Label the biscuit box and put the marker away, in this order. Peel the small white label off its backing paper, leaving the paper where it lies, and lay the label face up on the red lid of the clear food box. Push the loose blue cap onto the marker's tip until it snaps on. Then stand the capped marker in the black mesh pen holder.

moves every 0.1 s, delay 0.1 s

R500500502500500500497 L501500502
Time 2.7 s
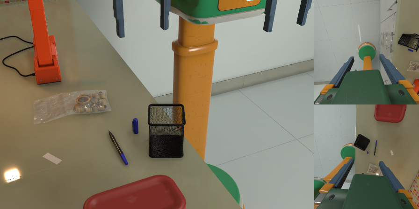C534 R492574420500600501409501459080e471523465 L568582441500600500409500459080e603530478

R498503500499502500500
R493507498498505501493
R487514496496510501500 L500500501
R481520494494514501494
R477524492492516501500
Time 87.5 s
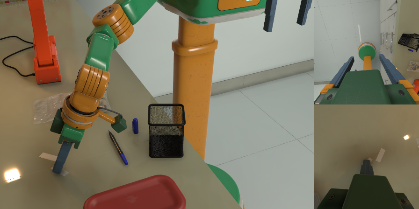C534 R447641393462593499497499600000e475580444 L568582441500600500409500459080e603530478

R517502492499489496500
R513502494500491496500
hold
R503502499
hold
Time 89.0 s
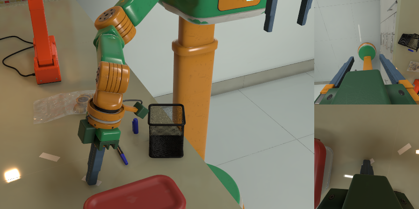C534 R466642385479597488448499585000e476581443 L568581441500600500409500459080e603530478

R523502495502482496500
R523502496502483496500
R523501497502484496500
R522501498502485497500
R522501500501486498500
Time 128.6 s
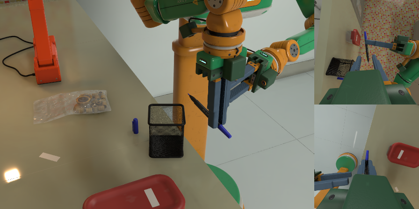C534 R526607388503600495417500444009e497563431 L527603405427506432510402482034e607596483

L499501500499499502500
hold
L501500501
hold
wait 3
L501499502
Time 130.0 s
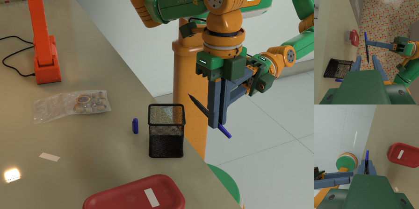C534 R526607388503600495417500444009e497563431 L527603404428504431511402483034e604597483

L483499488
L483499487
L486500488
L489500491
L494499495e490491492
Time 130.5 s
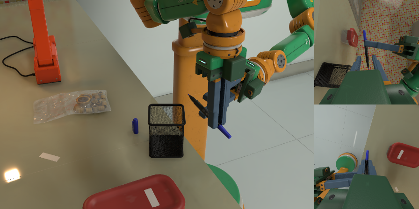C534 R526607388503600495417500444009e497563431 L518603397427503431511402483034e595593477

R501499502 Le496494495
hold
L501500502500500500466
hold
hold
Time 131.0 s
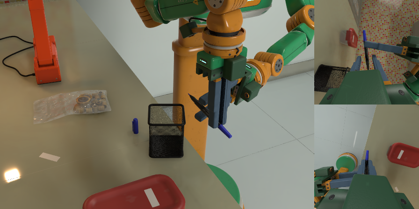C534 R526607388503600495417500444009e497563431 L517603396428504431511402483017e594592476

hold
hold
hold
R501500502499500500523
hold
R500499502 L500499503
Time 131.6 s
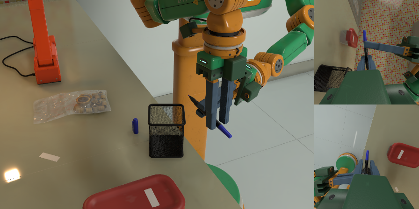C534 R526607388503600495417499444032e497564431 L517603396428504431511402483009e594592476

R500499502500500500500
R500494502
R500486501
R493483499e501486500 Le499498498
R480486495
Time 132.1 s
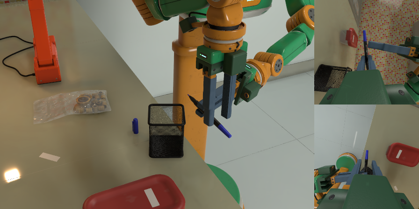C534 R525602388503600495417500444032e497560430 L517603396428504431512402483009e594592476

R466492495500506500500
R455498498501516500500
R453504508501526500500 L500499502501500501500
R458508525501533499500e455505518 L501500502504500503500e500498499
R464510539502538499500e449503526 L501500502507500505500
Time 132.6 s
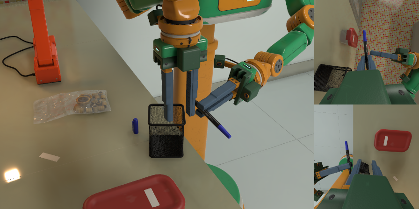C534 R504602389502600495403501474032e482560435 L517604396427504431513403480009e594592476

R467512546504542498500e453503531 L501500502510499507500
R468512546504544498500 L501500502512499509500
R468512545504546498500 L501500502514500510500
R471513544505547498500 L501501502514500510500
R475516541505546498500 L501501501514500510500
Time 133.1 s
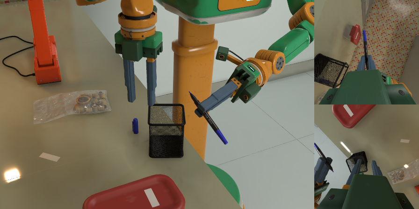C534 R487608412502600498414503551032e460560455 L517604396426508433527413459009e595589475

R482520535505544498500 L501501501514499510500
R491524528504541498500 L501501502514499509500
R499528521503536499500 L501501502514500510500
R506530515503530499500 L501500502514500510500
R508528511502521499500 L501500501514500510500
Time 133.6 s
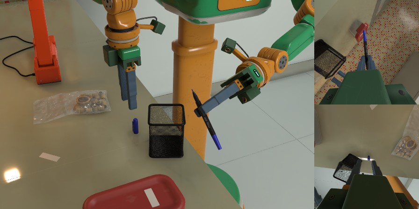C534 R483621424504600501467500594032e454557467 L517605396425513435541432439009e596584472

R507523508501510499500 L500501501513500509500
R505514506 L500500502511500507500
R503506504 L500499503508500505500
L501499503504500503500
L501499502502500502500
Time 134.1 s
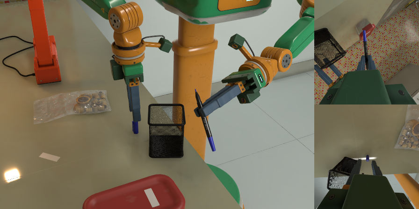C534 R485628426504600501476500597032e454557466 L517605396423515438548449428009e596579470

hold
hold
hold
R500505502
R500511504500500499500
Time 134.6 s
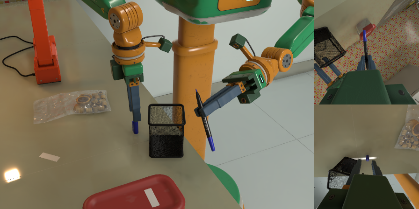C534 R485629426504600501476500597032e454557466 L517605396423515438548450428009e596578470

R500513504
R500512502
R501511502
R501510501
R501506501
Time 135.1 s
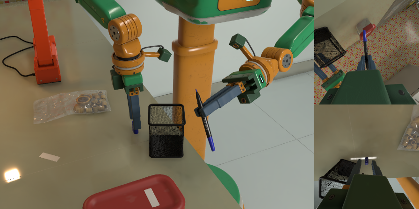C534 R485636427505600502476500597032e455558465 L518605396423515438548450428009e596578470

hold
hold
R500499501500500500468
hold
hold
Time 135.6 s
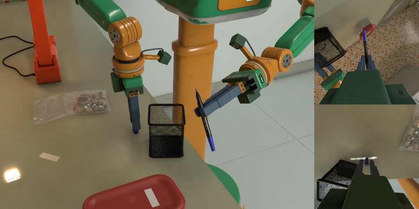C534 R485636427505600502476500597011e455558465 L518605396423515438548450428009e596578470

hold
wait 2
R501490502
R500478501499499500500
R500466500496490501500
R502458499493480502500
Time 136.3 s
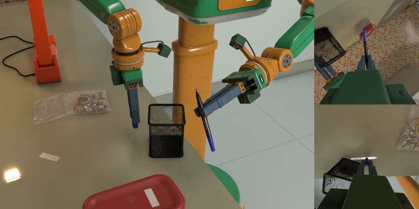C534 R485628427505600499471502596011e454556468 L517605396423515438548450428009e596578470

R505454497490471502500
R510454494488465503500e497500509
R517453490486461503500e500504500
R524452486485459503500
R529452484484458503500
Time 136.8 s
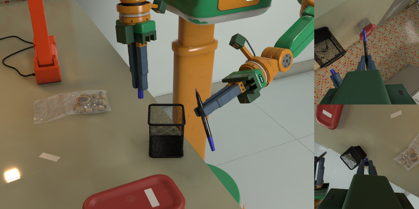C534 R491604422507598480420518557011e453556470 L517605396423515438548450428009e596578470

R531453484484457503500
R532455484485458503500
R530459486486462503500
R527471486487467502500
R523485487489473501500
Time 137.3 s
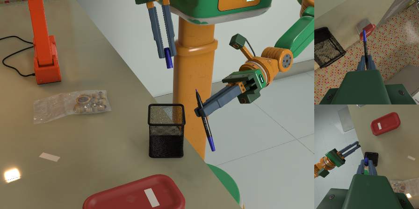C534 R506583414522591466403519487011e459557457 L518605396423515438548450428009e596578470

R518499488493484501500
R515507490
R513510491
R510510492
R506506496
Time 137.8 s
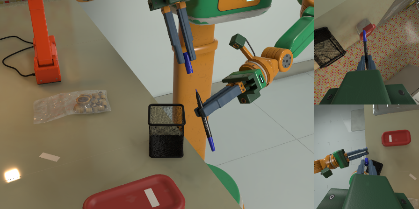C534 R513586408526590464405517473011e462559452 L518605396423515438548450428009e596578470

hold
hold
hold
R501500501
hold
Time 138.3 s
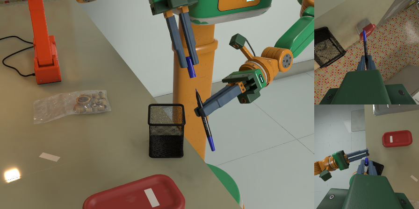C534 R514586407526589464405517473011e462559452 L517605396423515438548450428009e596578470

hold
hold
hold
R501501500
R501503499
R502504498
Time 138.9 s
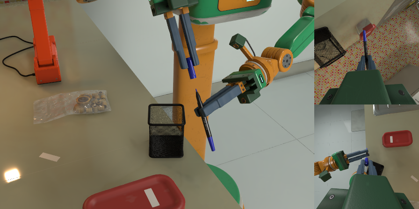C534 R514587407526589464405517473011e462559452 L518605396423515438548450428009e596578470

R502504498
R502504498
R501504498
R502504499
R502504499
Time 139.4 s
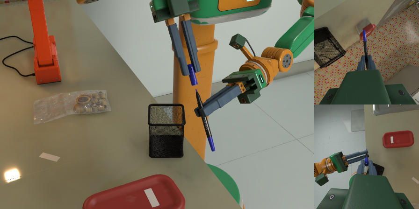C534 R515590405526589464405517473011e462560452 L518605396423515438548450428009e596578470

R502504499
R502504499
R502504500
R502504500
R502504499
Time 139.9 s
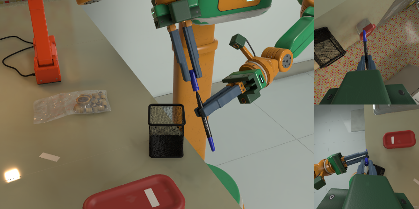C534 R515592404526589464405517473011e462560451 L518605396423515438548450428009e596578470

R502504499
R502504499
R502504499
R503505499
R503505500
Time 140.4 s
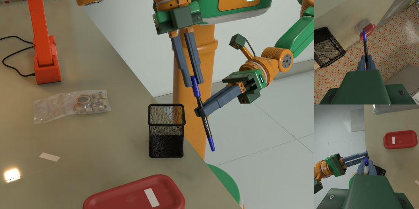C534 R516594402526589464405517473011e463561451 L518606396423516438548450428009e596578470

R500499502
hold
L500499503
L501500502
hold
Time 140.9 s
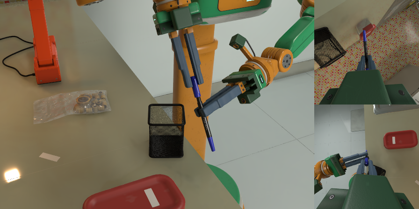C534 R516594402526589464405517473011e463561451 L518606396423515438548450428009e596578470

L501499502
hold
R501500501
R501500500
R500500500
R499501501
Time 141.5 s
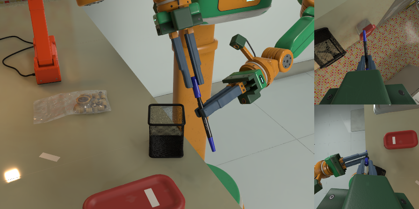C534 R516594402526589464405517473011e463561451 L518606396423516438548450428009e596578470

R500502502
R500501504500500500500
R502501504
R503500502
R503500500
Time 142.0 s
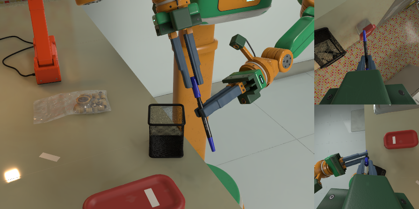C534 R516595403527589464405517473011e462561451 L518606396423515438548450428009e596578470

R503499499
R501499499
R500499499
R500500501
R500500502499500500500
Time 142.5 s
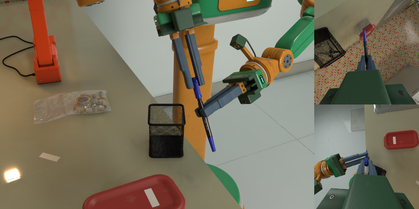C534 R516595402527590464405517473011e463561451 L518606396423515438548451428009e596578470

R501501502
hold
hold
hold
R501501501
R501503500
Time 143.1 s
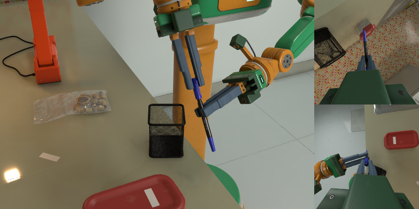C534 R516595402527589464405517473011e463561451 L518606396423515438548450428009e596578470

R502505499
R503505499
R503505499
R503506499
R502505499
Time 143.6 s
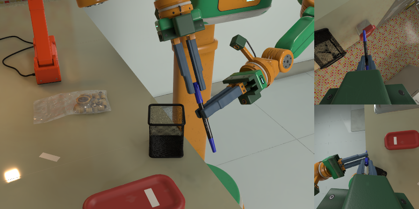C534 R517597401527589464405517473011e463562450 L518606396424516438548450428009e596578470

hold
hold
R502504500
R502505499
hold
hold
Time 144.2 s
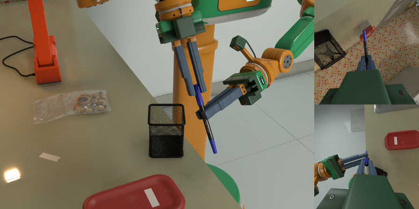C534 R517598401527589464405517473011e463562450 L518607395424517437548450428009e596578470

R502505500
hold
R502505500
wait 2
R500500502
R500499502
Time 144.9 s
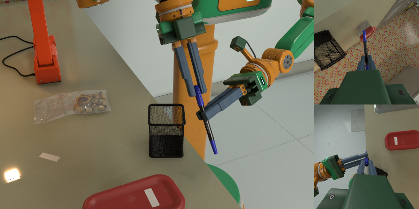C534 R517598401527589463405517473011e463562450 L518607395424517437548450428009e596578470

R500499502
R500498502
R500498503
R500498503
hold
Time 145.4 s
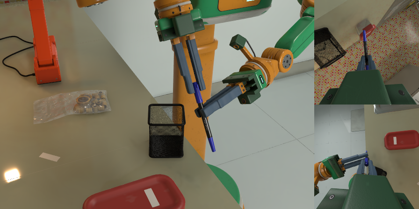C534 R517597401527589463405517473011e463562451 L518606396423515438548450428009e596578470

hold
hold
L501500502500500500527
hold
L500499502
hold
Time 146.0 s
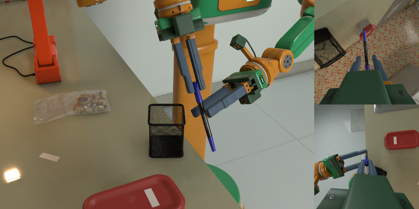C534 R517597401527589464405517473011e463562451 L518606396423515438548450428036e596578470

L504499506
L510498511
L518495517
L524491523
L522491521
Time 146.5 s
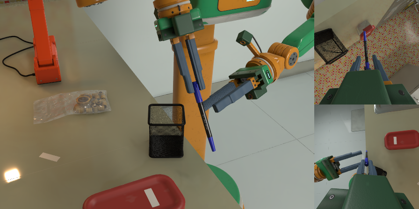C534 R517597401527589464405517472011e463561451 L525604401423516438549450428036e607584475

Re500496501 L511494513e512507508
hold
Re499493501 Le499498498
hold
R500498501e499493501 Le500498499
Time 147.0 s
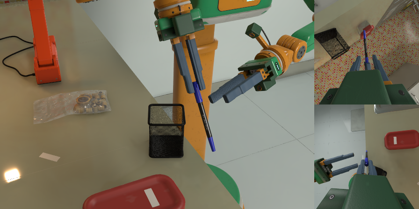C534 R517597401527589464405517473011e462559452 L527603404423515438548450428036e610586477

Re500494501
hold
Re500495501 Le500498499
hold
R497495503500500501500 L507496507
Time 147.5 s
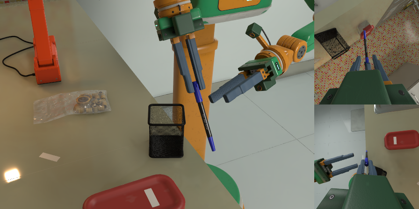C534 R517596401527589464405518473011e462557452 L527603404423515438548450428036e610586477

R493488508502500502500 L520490518500500499500
R488480513503500502500 L526487523e525508520
R484473517504500503500e498494505 L521489520
R479473520506500503500e498493505 L512493513
R475479523508500504500
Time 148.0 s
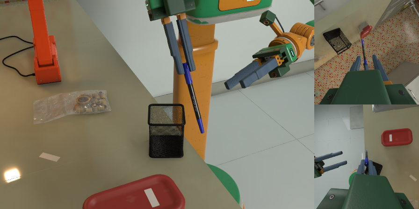C534 R510586408525592469405517473011e461555454 L537598412423516438548450428036e620589485

R473488525510499505500
R472495527511499506500
R475499525511499506500
R480501521509500506500
R486501515507500504500
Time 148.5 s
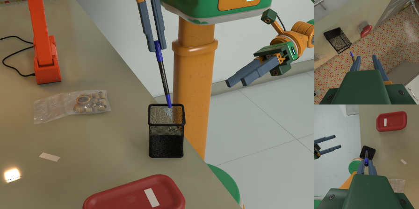C534 R497583420518597485404514474011e459556457 L537598412423516438548450428036e620588485

R493501508
hold
R500500502500500501500
hold
hold
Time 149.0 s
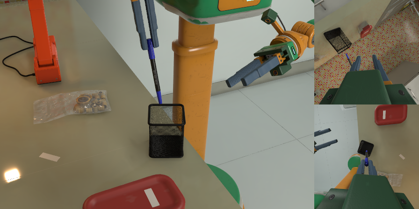C534 R495583422516598489404512474011e459556457 L537598412423516438548450428036e620588485

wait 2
R501507502
R502516503
R502522503
R502525503
R502528503
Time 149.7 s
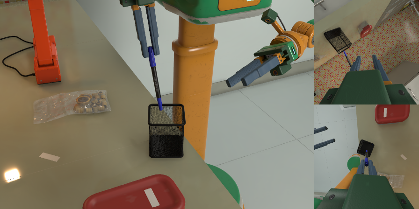C534 R496590422516598489404512474011e457559460 L537598412423516438548450428036e620588485

R501529503
R500529502e496512509 Le499500499
R500527501e497512508
R501523501
R501517502500499500500
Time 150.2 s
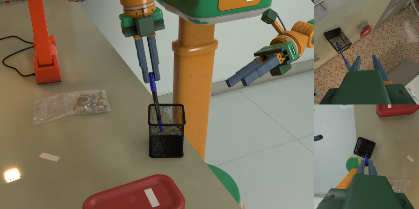C534 R496606422516598489404513475011e455565465 L537598412423516438548450428036e620589485

R500509502
hold
hold
hold
R501500501
R501502501
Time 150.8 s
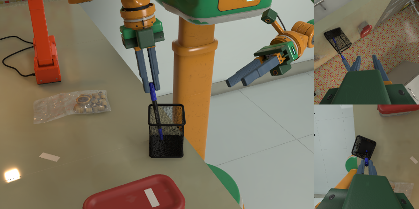C534 R496609422516598489404513474011e455565466 L537598412423516438548450428036e620589485

hold
R500502501
R500503501
R500503502
R501503502
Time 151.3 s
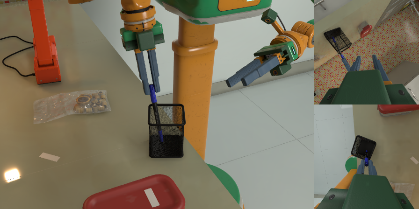C534 R496611422516598489404513474011e455565466 L537598412423516438548450428036e620589485

R501502501
R500499501
hold
R501500501
hold
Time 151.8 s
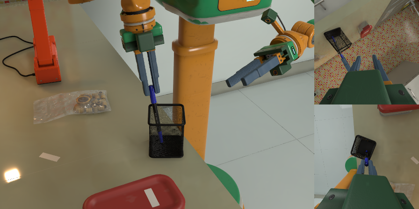C534 R496611422516598489404513474011e455565466 L537598411423516438548450428036e620588485

hold
hold
R500500501500500500521
hold
hold
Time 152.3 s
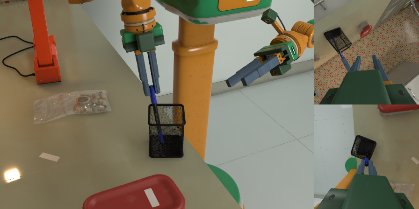C534 R496611422516598489404513474025e455565466 L537598412423516438548450428036e620589485

hold
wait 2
R501499502
R500493503
R498485504
R496477504499500500500
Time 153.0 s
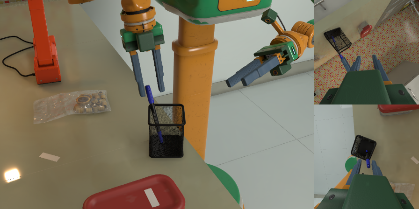C534 R496609423516598489404513474032e455565466 L537598412423516438548450428036e620589485

R496472503499500499500
R496467501497501497500
R496462499496501496500
R496465498496500496500
R498474499497500496500
